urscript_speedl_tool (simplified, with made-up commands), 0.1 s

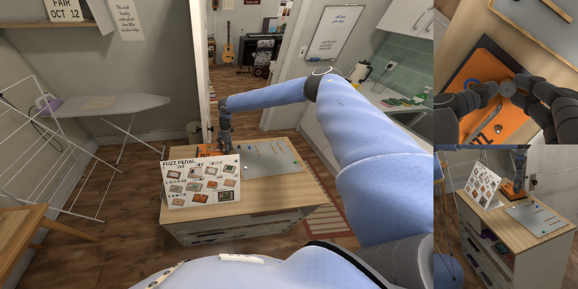R 50 788 695, 0 100 0, 62 0 -79, 18, tips 0 -22 175, 15 20 177, -15 18 177. Base. Camera 869, 0 73 68, 100 0 0

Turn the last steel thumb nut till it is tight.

speedl(in_tool([-0.007, 0.000, 0.000, 0.00, -0.02, -1.51]), a=5)
rq_move(254)
set_thumb([0.000, 0.091, -0.040])
set_index([0.000, -0.067, -0.029])
set_middle([0.000, -0.068, -0.030])
set_base([0.000, 0.000, 0.00])
